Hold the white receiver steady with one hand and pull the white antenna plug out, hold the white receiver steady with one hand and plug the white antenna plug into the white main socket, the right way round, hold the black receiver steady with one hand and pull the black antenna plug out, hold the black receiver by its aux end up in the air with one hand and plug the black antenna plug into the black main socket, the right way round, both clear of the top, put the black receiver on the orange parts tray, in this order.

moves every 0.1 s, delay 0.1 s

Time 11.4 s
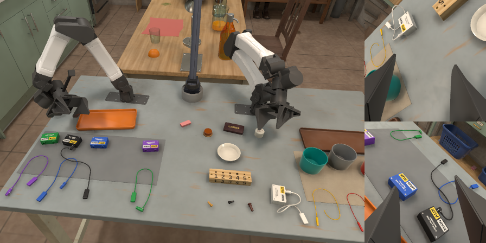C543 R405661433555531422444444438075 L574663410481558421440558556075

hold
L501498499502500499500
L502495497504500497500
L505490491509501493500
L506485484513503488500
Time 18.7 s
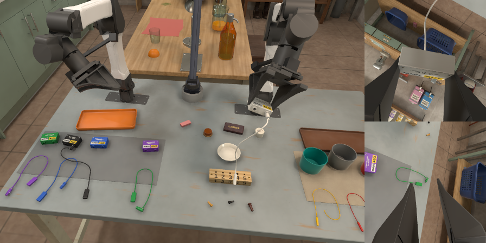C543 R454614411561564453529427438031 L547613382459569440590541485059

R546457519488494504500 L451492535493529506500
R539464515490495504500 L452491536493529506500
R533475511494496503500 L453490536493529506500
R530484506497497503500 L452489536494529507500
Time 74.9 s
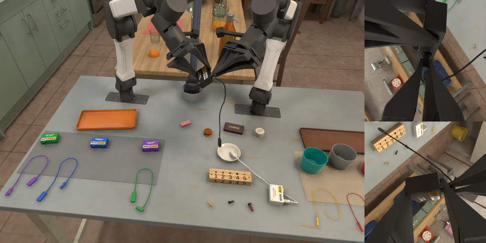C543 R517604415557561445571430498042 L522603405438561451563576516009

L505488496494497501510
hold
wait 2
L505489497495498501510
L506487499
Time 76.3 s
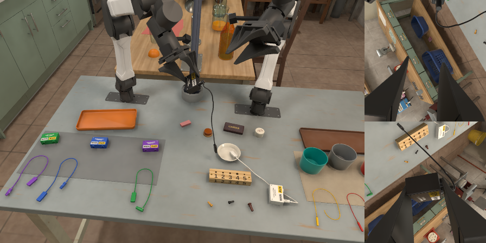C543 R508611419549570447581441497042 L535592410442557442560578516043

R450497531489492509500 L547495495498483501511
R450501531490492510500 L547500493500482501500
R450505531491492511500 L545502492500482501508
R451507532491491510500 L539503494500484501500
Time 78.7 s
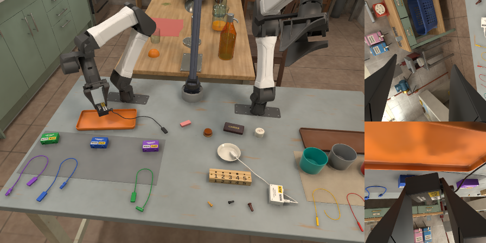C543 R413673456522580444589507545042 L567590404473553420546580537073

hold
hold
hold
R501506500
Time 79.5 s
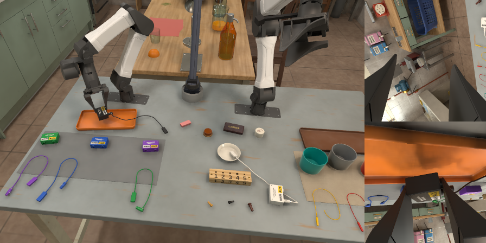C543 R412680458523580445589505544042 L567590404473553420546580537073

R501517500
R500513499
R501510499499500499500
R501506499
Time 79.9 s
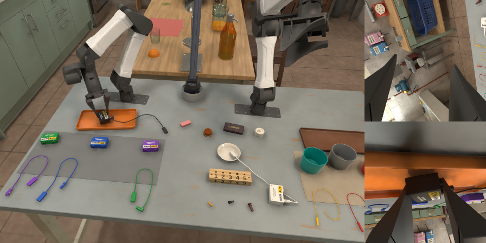C543 R412685458522580445590505544042 L567590404473553420546580537073

hold
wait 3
R501500499
R501499499499500499510
hold
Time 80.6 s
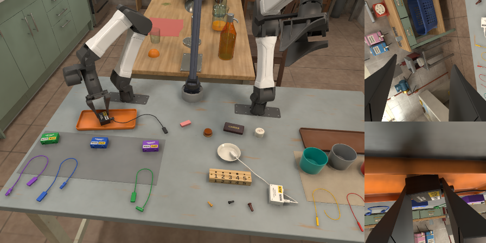C543 R412686458523580445590505544042 L567590404473553420546580537073

R501498498499500499512
R500498498
R499495499499500500500
R499491501499501501500
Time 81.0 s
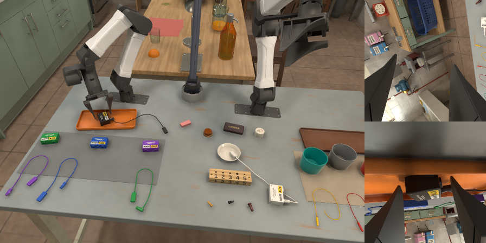C543 R412686458523580445590504544064 L567590404473553420546580537073

R497484502499502503504
R496477503500503505500
R494471505501505507500
R494467507501506508500
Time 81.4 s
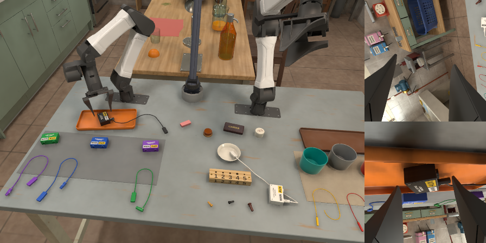C543 R412682459520581444590507542068 L567590404473553420546580537073

R494465508502506508505
R493465510502506508500
R493467510502506507500
R495471508502505506500
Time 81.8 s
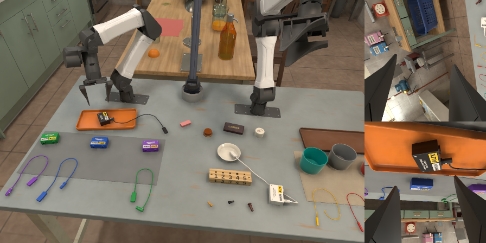C543 R409669461507583445592515535073 L567590404473553420546580537073

R496478506502504505500
R497484505501503504500
R498490503501502502500
R499494502
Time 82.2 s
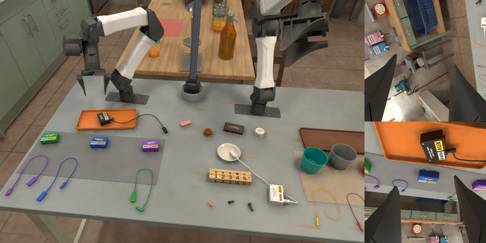C543 R408661464499584446593521531073 L567590404473553420546580537073

hold
hold
hold
hold
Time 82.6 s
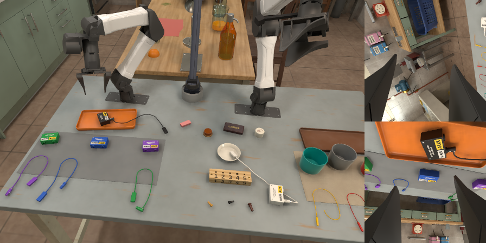C543 R408660464499584446593521530073 L567590404473553420546580537073

hold
hold
hold
hold
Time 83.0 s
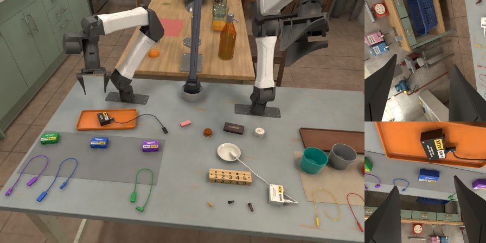C543 R408660464499584446593521530073 L567590404473553420546580537073

hold
hold
hold
hold
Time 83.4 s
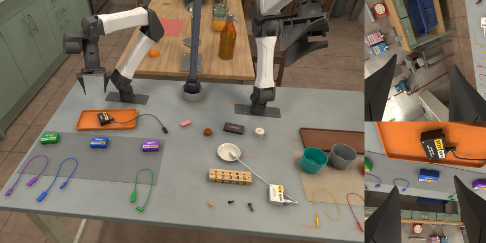C543 R408660464499584446593521530073 L567590404473553420546580537073

done
